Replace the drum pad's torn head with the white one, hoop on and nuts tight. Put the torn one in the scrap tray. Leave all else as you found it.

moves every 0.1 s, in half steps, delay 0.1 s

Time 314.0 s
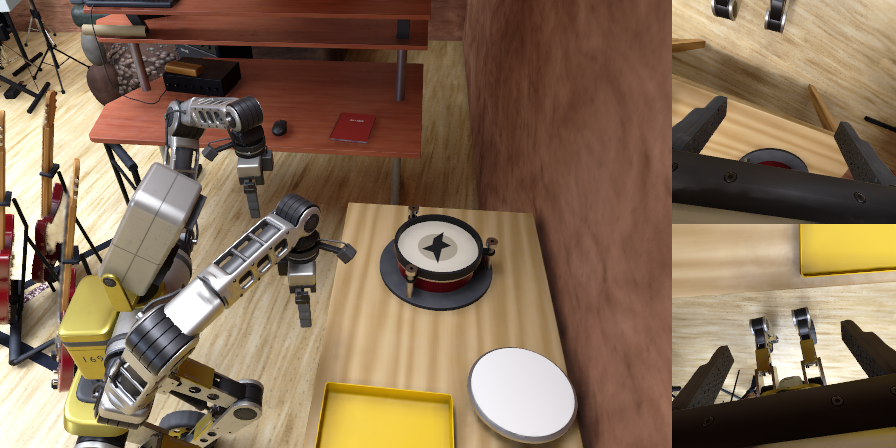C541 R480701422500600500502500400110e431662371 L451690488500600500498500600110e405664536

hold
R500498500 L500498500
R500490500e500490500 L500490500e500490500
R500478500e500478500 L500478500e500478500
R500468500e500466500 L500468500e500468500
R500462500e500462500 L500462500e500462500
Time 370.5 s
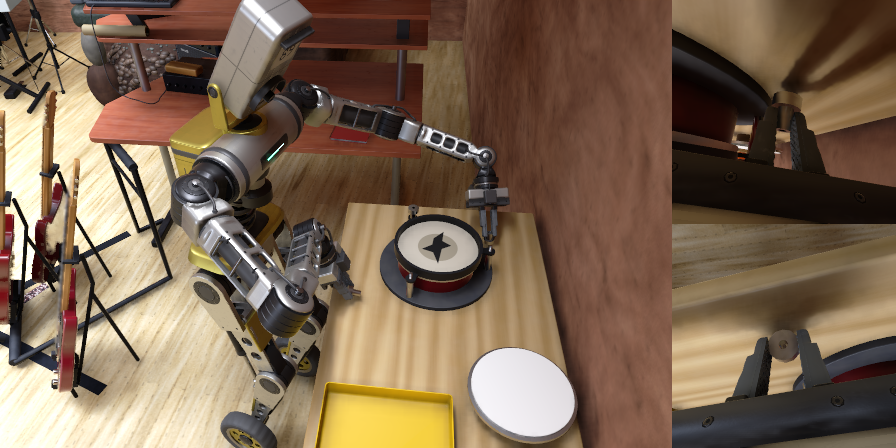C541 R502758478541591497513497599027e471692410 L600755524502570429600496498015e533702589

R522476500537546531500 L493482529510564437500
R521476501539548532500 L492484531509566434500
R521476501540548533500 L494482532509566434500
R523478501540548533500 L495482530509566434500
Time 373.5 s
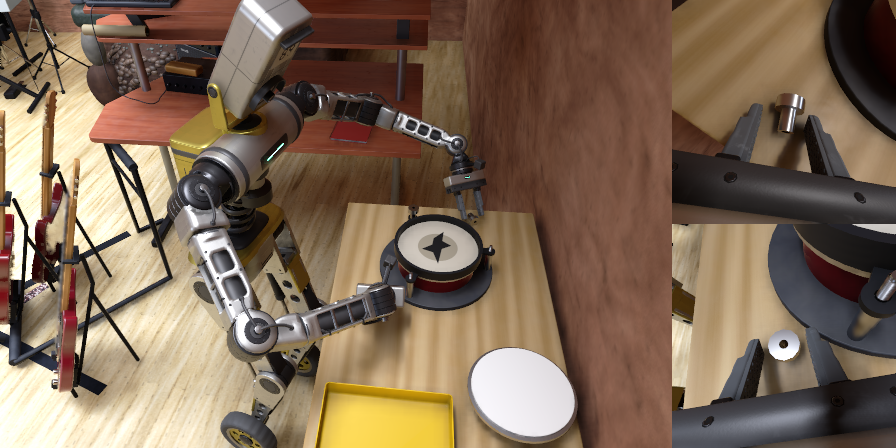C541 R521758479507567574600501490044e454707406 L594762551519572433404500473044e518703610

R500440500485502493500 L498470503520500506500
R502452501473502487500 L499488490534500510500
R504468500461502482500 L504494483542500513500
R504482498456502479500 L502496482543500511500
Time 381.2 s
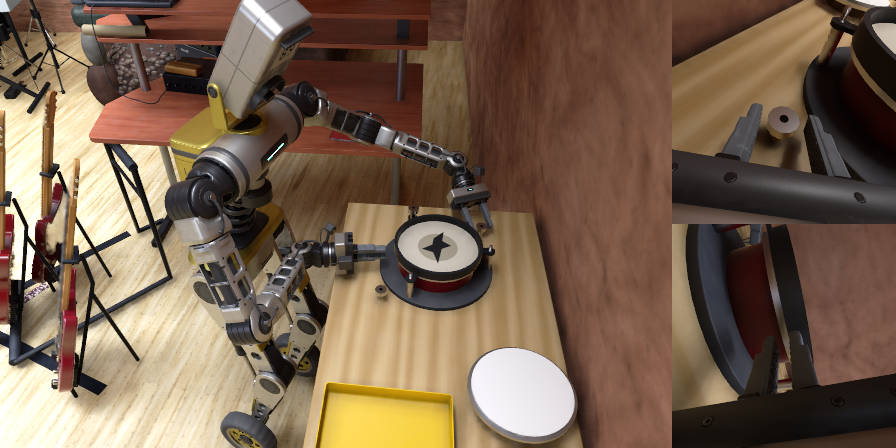C541 R526748503600500502500400500013e446735435 L597757533525543413404501473044e517714601

L494436501524506504500e514452530
L492450502536508504500
L490466505543510507500
L490476508545510508500
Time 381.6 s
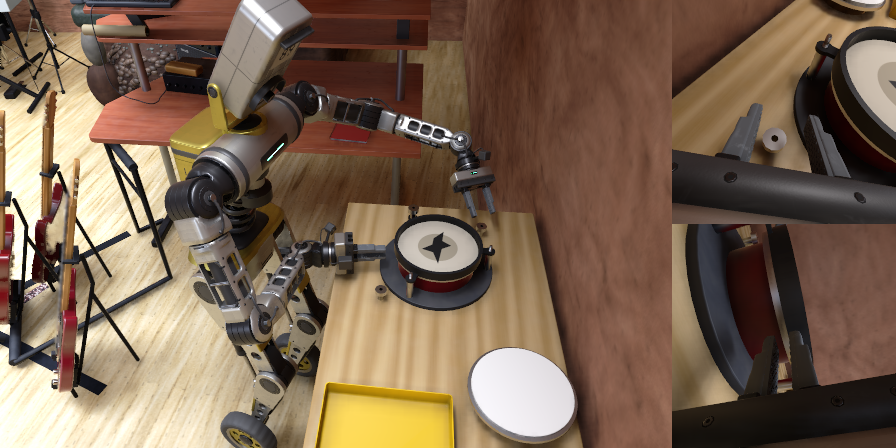C541 R526748503600500502500400500013e446735435 L596744534520557420403503477044e520704607

L492476509546510506500
L490474508546510506500
L490472508546510506500
L489474510548510507500
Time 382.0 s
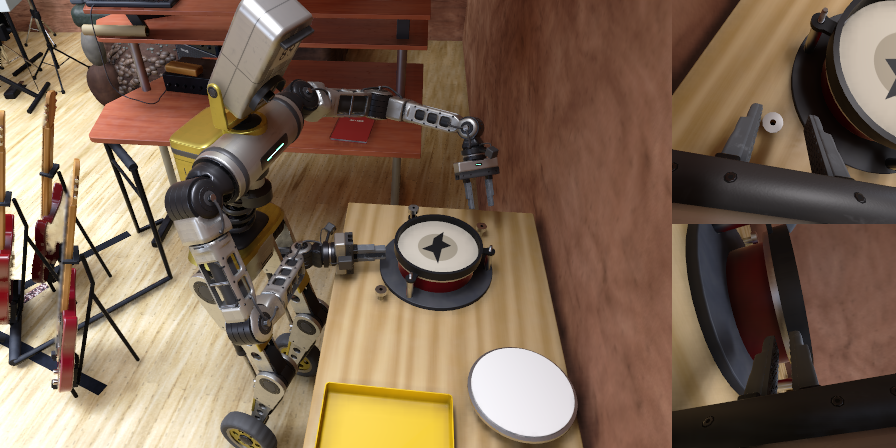C541 R526748503600500502500400500013e446735435 L594739535512581443401504486044e526695605

L491472511548510507500
L492472509546510506500
L487470509546512506500
L467470507543524504500
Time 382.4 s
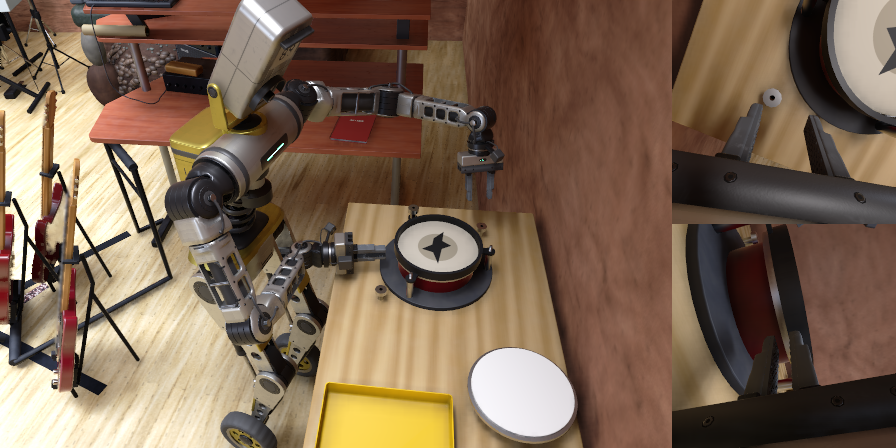C541 R526748503600500502500400500013e446735435 L592733538505596474400503495044e534690597

L443472504537536502500
L416482498523550501500
L398492492509558501500
L392498490502562501500
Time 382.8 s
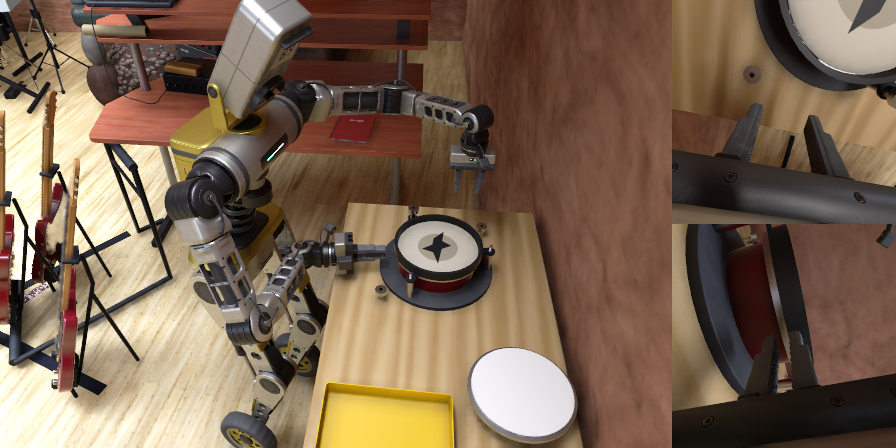C541 R526748503600500502500400500013e446735435 L581727538501600499402501520044e536686594

L392498487499564502500
L394500487499562502500
L405504489499554502500
L430516491499536502500
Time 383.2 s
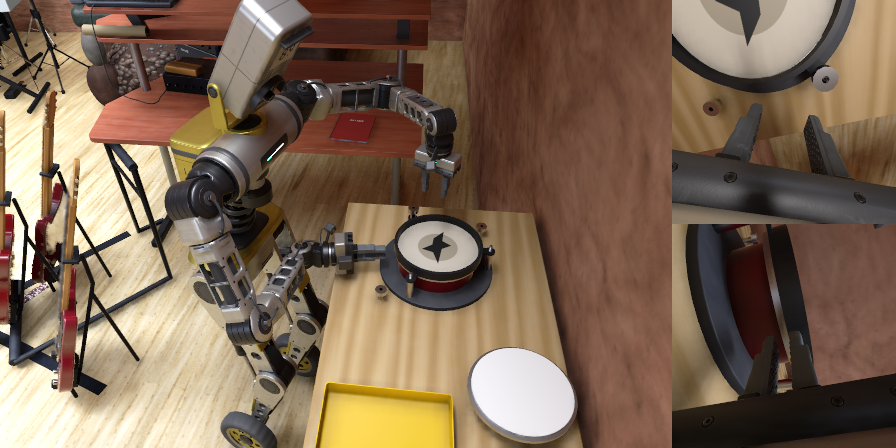C541 R526748503600500502500400500013e446735435 L558726536501600500421501561044e532686602

L455524492500518504500
L477516495500508504500
L491506499499502502500
hold
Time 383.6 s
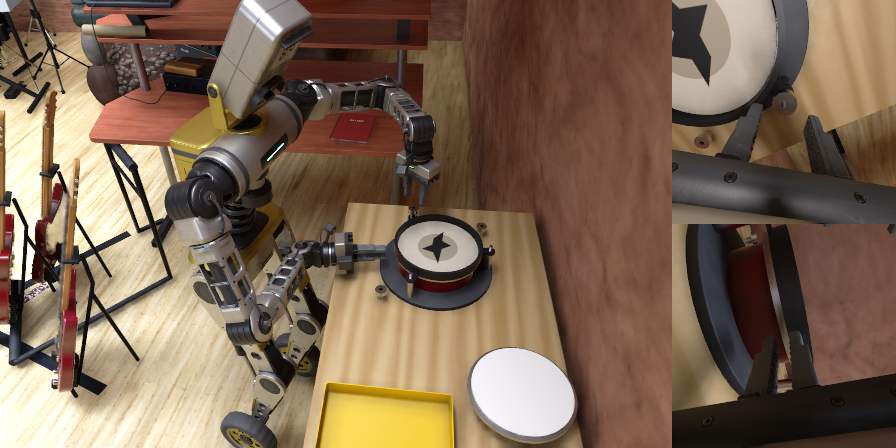C541 R526748503600500502500400500013e446735435 L547730534500600500434500575044e531687603

hold
L501522498500508500500
L501544498500514500500
L498548499500510500500
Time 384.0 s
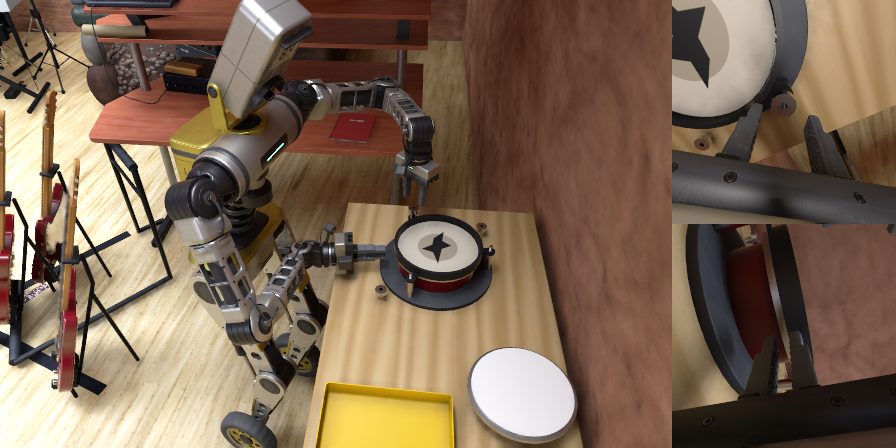C541 R526748503600500502500400500013e446735435 L547732534500600500435500576044e530688604

L498538499500504500500
L500522500
L500510500500500500474
hold
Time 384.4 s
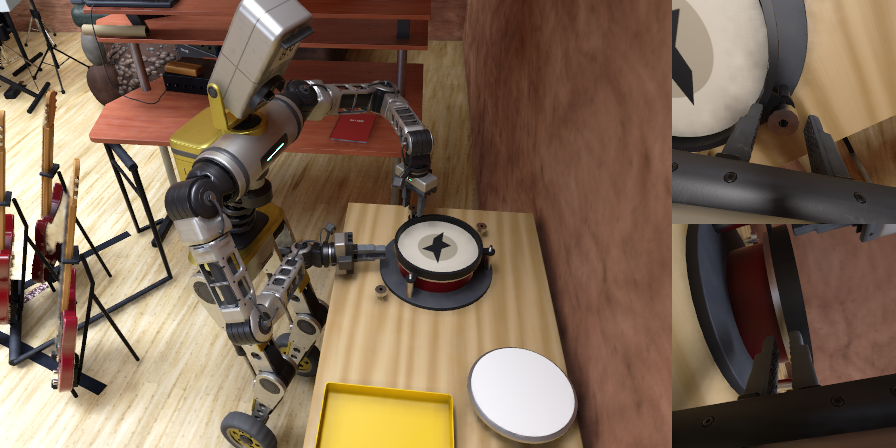C541 R526748503600500502500400500013e446735435 L547740534500600500439500579044e529690604

L500500500500502500500
hold
hold
hold
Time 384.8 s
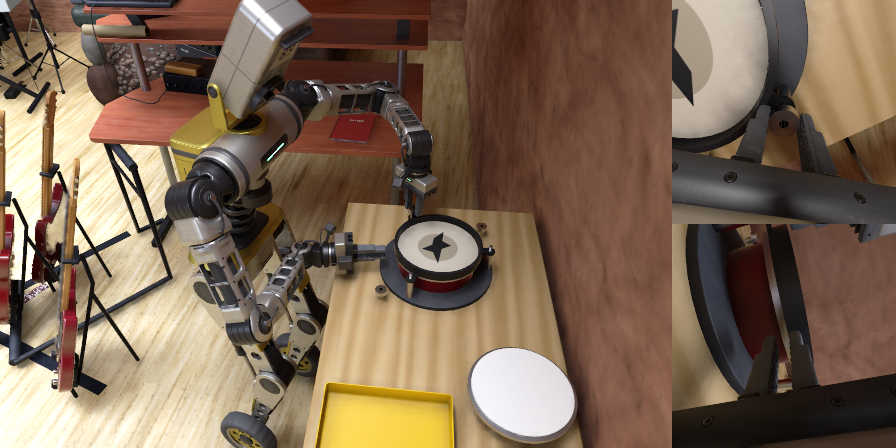C541 R526748503600500502500400500013e446735435 L547740534500600500439500579029e529690604

hold
L500500500500456500500
L500500500500412500500
L500500500500392500500
L500500500500392500500
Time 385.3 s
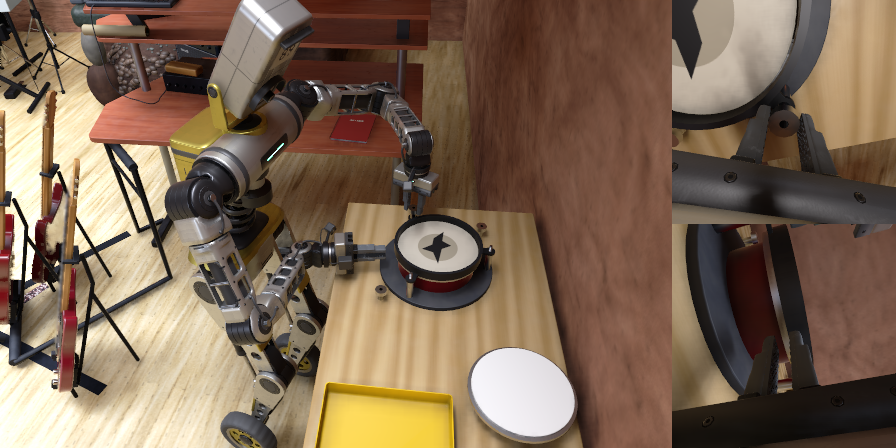C541 R526748503600500502500400500013e446735435 L547740534500600500413500549029e529691604

L500500500500392500500
L500500500500392500500
L500500500500392500500
L500500500500392500500
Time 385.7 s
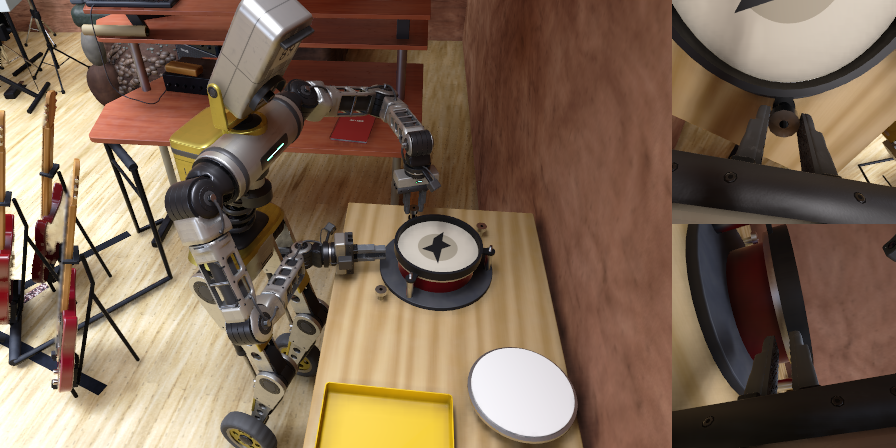C541 R526748503600500502500400500013e446735435 L547740534500600500404500472029e529693604

L500500500500392500500
L500500500500392500500
L500500500500392500500
L500500500500392500500
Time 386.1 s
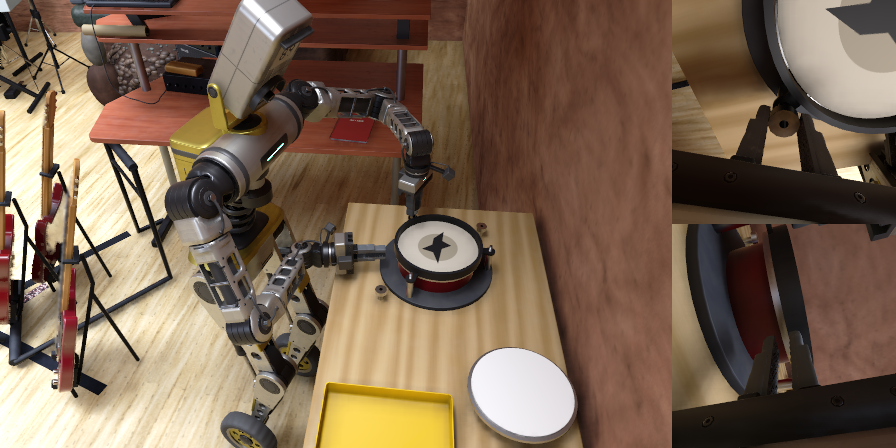C541 R526748503600500502500400500013e446735435 L547740534500600500453500412029e528695603

L500500500500392500500
L500500500500390500500
L500500500500390500500
L500500500500392500500
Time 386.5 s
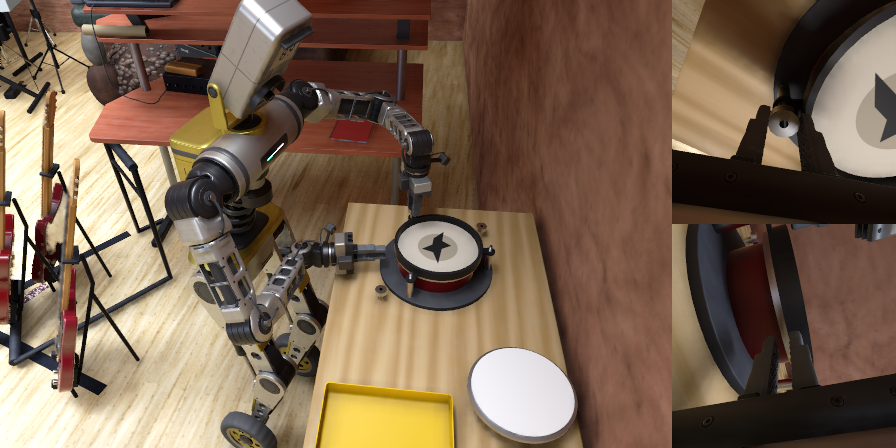C541 R526748503600500502500400500013e446735435 L547740534500600500531500405029e527698602

L500500500500392500500
L500500500500392500500
L500500500500392500500e497508498
L500500500500400500511
